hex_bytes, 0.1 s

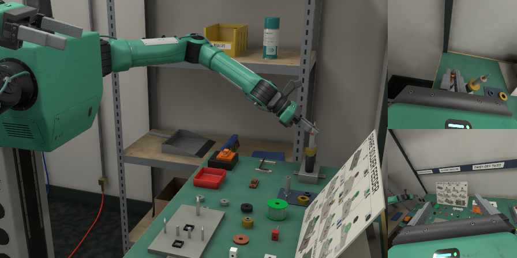R -221 92 767, 96 28 3, 2 3 -100, 110. L 397 476 1353, 78 57 -27, -33 0 -95, 10. Base. Camera 622, 0 33 95, 100 0 0

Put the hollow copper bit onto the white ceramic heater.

8008008008008008000007FC801801800800800BB8800800800
